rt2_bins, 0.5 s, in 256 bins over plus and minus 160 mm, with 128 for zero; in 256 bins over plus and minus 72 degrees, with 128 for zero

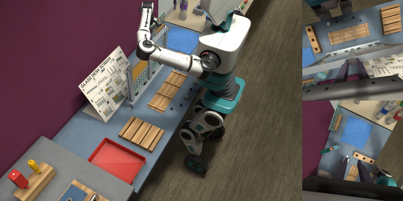R 440 -291 1118, 0 0 -100, -97 -25 0, 39. L 465 85 1057, 0 0 -100, 10 99 0, 29. Base. Camera -197 1227 2108, 31 -56 -77, -87 -48 -1

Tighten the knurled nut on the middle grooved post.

0 128 128 128 128 128 128 178 128 128 128 128 128 55 255 128 128 128
